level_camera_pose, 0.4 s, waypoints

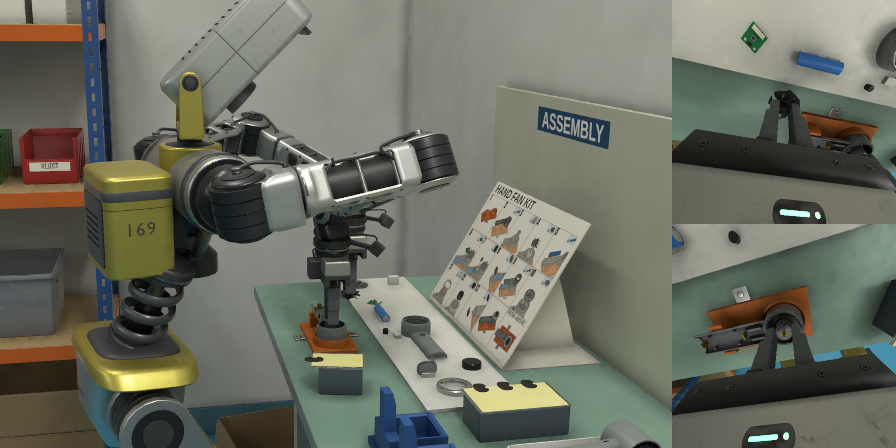R -4 541 1563, 0 100 0, 19 0 -98, 21. L 33 536 1738, 0 100 0, 20 0 -98, 14. Base. Camera 604, 0 23 97, 100 -1 0
R499635641500600500519500402021 L508634684500600500520500402014 B500500500

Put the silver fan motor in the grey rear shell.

R499636641500600500519500402012 L508634684500600500520500402008
